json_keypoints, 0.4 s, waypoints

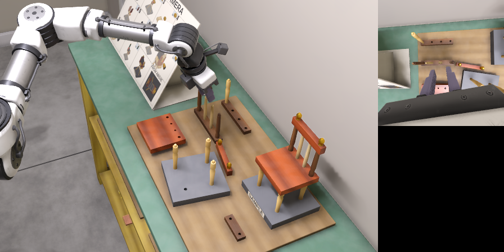R 806 109 177, 36 6 -93, 17 -99 0, 26. Base. Camera 323 -761 1020, 32 64 -70, 90 -43 2
{"arm": {"points": [762.4, 102.0, 288.6, 802.0, 132.0, 177.0, 809.5, 87.0, 176.9]}, "base": [0.0, 0.0, 0.000]}

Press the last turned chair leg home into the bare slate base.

{"arm": {"points": [881.0, 184.5, 262.0, 916.8, 219.4, 150.5, 929.7, 175.6, 150.3]}, "base": [0.0, -0.2, 0.000]}
